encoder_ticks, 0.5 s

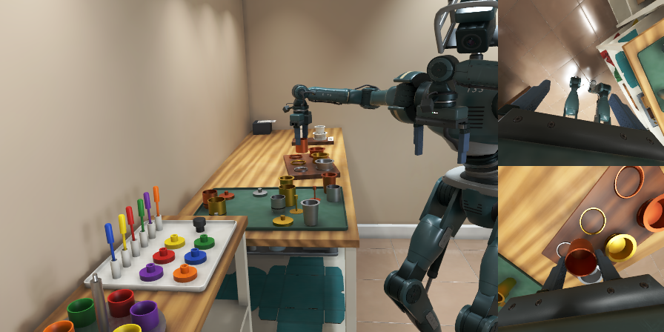R joints 105 117 -94 91 -96 99 -138, 192 -662 139, 1 0 -100, -92 -38 -1, 52. L joints 110 42 -89 112 -71 97 -108, 391 143 252, 0 0 -100, 0 -100 0, 110. Torso joints 338. Base. Camera 1340 806 536, -50 -83 -26, -85 53 -7
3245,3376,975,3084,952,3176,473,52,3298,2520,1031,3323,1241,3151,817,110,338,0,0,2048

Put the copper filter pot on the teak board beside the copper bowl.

3236,3309,989,2725,913,3139,293,46,3297,2521,1030,3324,1240,3150,818,110,339,0,0,2048
